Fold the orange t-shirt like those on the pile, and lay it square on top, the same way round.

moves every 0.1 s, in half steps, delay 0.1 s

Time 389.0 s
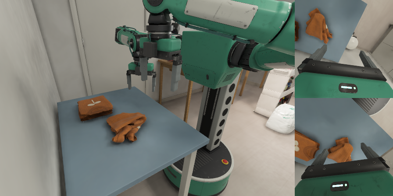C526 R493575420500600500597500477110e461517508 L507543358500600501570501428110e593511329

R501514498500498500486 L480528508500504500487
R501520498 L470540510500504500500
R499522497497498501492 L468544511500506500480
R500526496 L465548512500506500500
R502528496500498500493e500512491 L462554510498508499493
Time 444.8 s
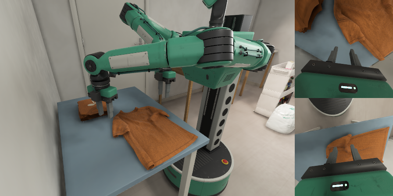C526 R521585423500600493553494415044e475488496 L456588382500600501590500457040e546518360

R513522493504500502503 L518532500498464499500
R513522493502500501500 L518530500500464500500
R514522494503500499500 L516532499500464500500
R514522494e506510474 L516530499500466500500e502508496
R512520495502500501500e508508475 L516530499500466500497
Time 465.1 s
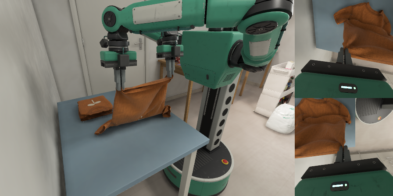C526 R525552408507598480584505554003e472493497 L474553375497600491583508555003e565492352

R472436546491502496500e484492572 L469434549498502504500
R469438547491502496500e487494574 L467436548496502504500
R469436547492502498500 L469438549496502504500
R471438548492500498500 L469438547497502505500
R473442545493500496500 L471440544
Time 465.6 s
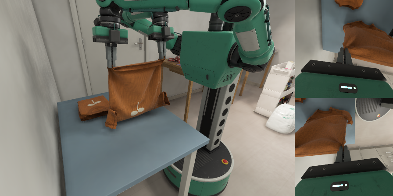C526 R517535420509596473585507553003e469490517 L465536388493599488584512553003e558486365

R474446543493502496500 L472446542498502504500
R476450539495502497500 L476450539497502505500
R479452537495500497500 L478452536
R482458531495500497500e501502543 L482456531498500504500
R485466526496502500500 L485466526
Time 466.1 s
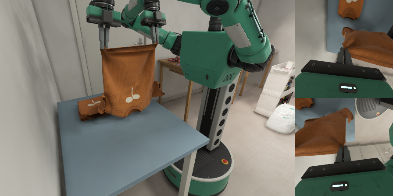C526 R509521431512593466585508552003e468492533 L457521399489599487584516552003e551482377

R493480514 L493480514499502502500
R501492503
R504498497500500500500
hold
hold
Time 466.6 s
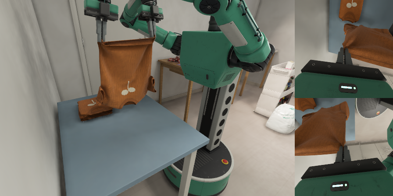C526 R507517434512593464586509551003e468491538 L455517403488598487584517551003e549481382

hold
R505498498 L504498500
L505498498
R505498498
hold
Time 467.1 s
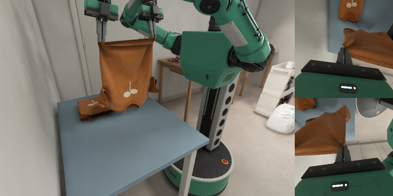C526 R507517434512593464586508551003e468491538 L455517403488598487584517551003e549480382

hold
hold
hold
hold
hold
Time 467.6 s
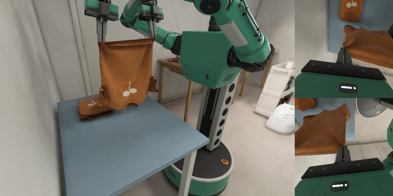C526 R507517434512593464586509551003e468491538 L455517403488598487584517551003e549480382

hold
hold
hold
hold
hold
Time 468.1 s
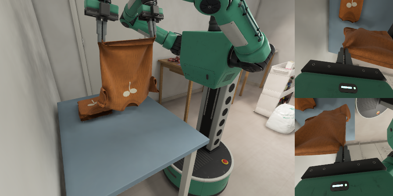C526 R507517434512593464586509551003e468491538 L455517403488598487584517551003e549480382

hold
hold
hold
hold
hold
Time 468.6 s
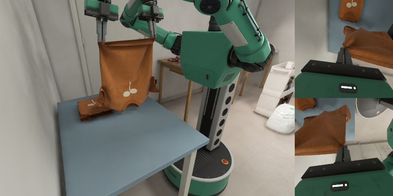C526 R507517434512593464586509551003e468491538 L455517403488598487584517551003e549480382

hold
hold
hold
hold
hold
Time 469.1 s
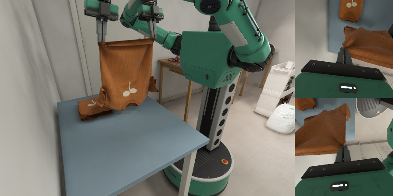C526 R507517434512593464586509551003e468491538 L455517403488598487584517551003e549480382

hold
hold
hold
hold
hold
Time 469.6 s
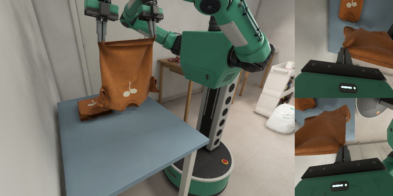C526 R507517434512593464586509551003e468491538 L455517403488598487584517551003e549480382

hold
hold
hold
hold
hold
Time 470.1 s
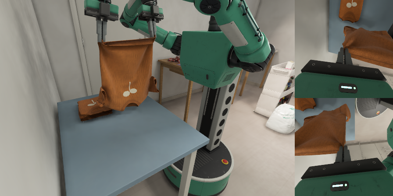C526 R507517434512593464586509551003e468491538 L455517403488598487584517551003e549480382

hold
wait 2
R498502508 L498502508
R491506518 L494504517499500502500
R487508527 L488506523500500504500
R486508529 L487506525
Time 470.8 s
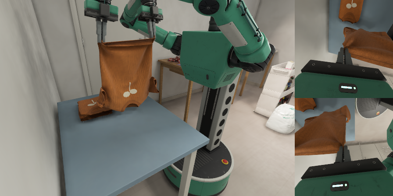C526 R506517436512593464586509551003e468492540 L454518404488598486584517551003e548481383

R489510521 L492510521501500503500
R494514513501500498500 L495512513501500503500
R500520500 L502516501
R507526490e496506494 L507524490500500500500
R513532482504500502500 L514532480
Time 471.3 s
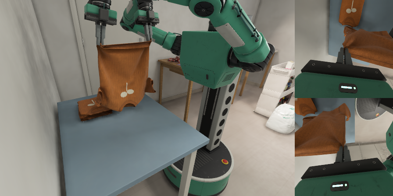C526 R503521441513592464586508551003e467496545 L451521409486598487584519551003e546482385

R519536476 L519538476499500497500e507508477
R520542470504500502500 L522540471
R520542470504500500500 L520542470499500497500
R522544466504500500500 L522544466501500498500
R525546463506500501500e497500449 L525546463501500498500
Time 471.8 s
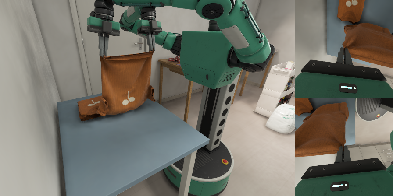C526 R507532434513594467585507551003e465497537 L455532402488598486584518551003e549484377

R531548457505500503500 L531548457501500498500
R533548452505500503500 L535548453502500496500
R532550449506500501500 L534550450504500497500
R532550449506500501500 L532550449504500497500
R531550451505500503500e507506428 L533548452
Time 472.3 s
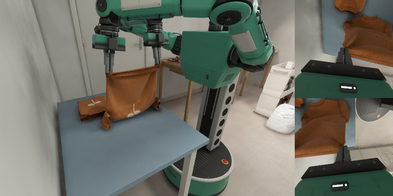C526 R514545423511595473585505552003e465498521 L462545391490599488584515552003e555489364

R530544454505500503500e509506433 L531544455501500498500
R528536463e511504443 L528538463501500498500
R522530471504500502500e508508453 L522530471
R513518484 L513516484501500498500
hold
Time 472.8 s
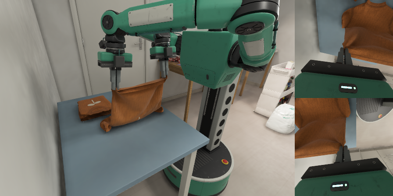C526 R521557411510597477585504552003e468499504 L469557379492599489585513552003e562494354

hold
hold
hold
hold
R500498500
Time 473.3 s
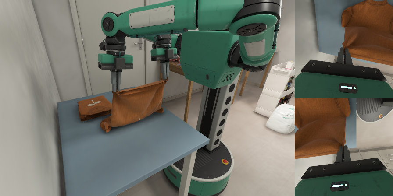C526 R521558410510597478585504552003e468499503 L469558378492599489585512552003e562494354

hold
hold
L500498500
hold
hold
hold
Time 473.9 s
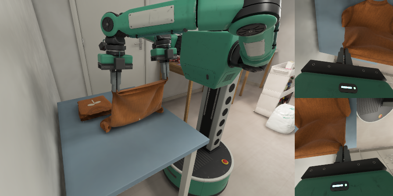C526 R521558410510597478585503552003e468499503 L469558378492599489585512552003e562494354

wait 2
R511514488 L511514488
R518532473503500499500 L520532474
R527548460504500500500 L529548461503500499500
R531554453506500501500 L532554454505500498500
R534560450e523522427 L534558450e525530468
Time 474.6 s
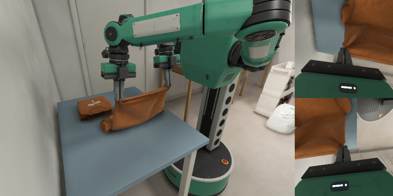C526 R525566404510597480585502552003e469502495 L473566372493599491585511552003e565497350

R535562448504502502500 L535562448503500499500e528530467
R535564448504500502500 L537564449504500500500e529536465
R536566446506500501500 L538566447505500498500
R534566446 L536564446504500497500
R532562449504500502500 L532560449504500497500
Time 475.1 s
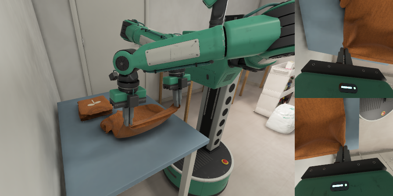C526 R534583389509599486585500552003e477509475 L482583357494600495585508552003e574506340

R530554459504500502500 L530554459
R525548463504500502500 L527548464501500498500
R521542468503500504500 L523542467501500498500
R519540471e534522459 L519538471502500496500
R518536473504500502500e531522466 L518536473502500496500
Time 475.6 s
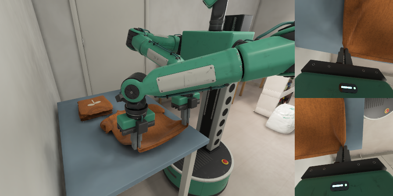C526 R541597378507599489585500552003e486519460 L489597346496600497585505552003e580514334

R517532475 L519534476502500496500
R515532479502502501500 L518530478502500496500
R514528480501502503500 L514528480
R513524484503500504500 L513524484501500498500
R511518488 L511518488501500498500
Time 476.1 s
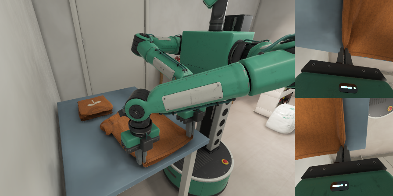C526 R545606371505600492585500552003e494525452 L494607339499600499585501553003e582520332

R507510495 L505510494501500498500
hold
hold
hold
hold
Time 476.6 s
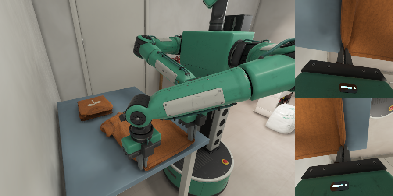C526 R546609369505600492585500552003e496527450 L495609337500600499585500553003e582522332

hold
R499498502 L501496503
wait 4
R502500505500500500510
R505500507500500500514
R508500506
R510500507500500500523
R510500507
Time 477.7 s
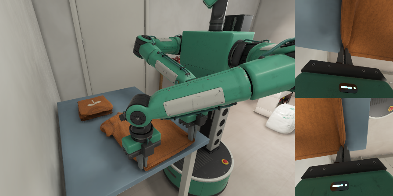C526 R547609370505600493585500552003e496527450 L495609337500600499585500553003e582522332

R509498509500500500525
R509490509
R507478508
R506464510e497478505
R504456511500500500504e496470507 Le494498504
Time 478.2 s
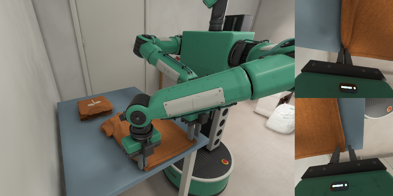C526 R549607372505600493585500553028e496526450 L495609337500600499585500553003e582522332

R501454512
R498458513
R488466514 L501498503
R478472518500500500504
R458476521500498500500
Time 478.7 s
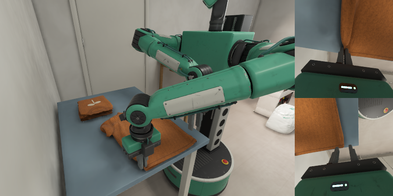C526 R548597374504600493585500553032e494519453 L494609337500600499585500553003e582521332

R443478525501496503500
R427478528e461488541
R416478529501498503503e458488548
R406480531501496503500e456492552
R399482532502494505500e460490554
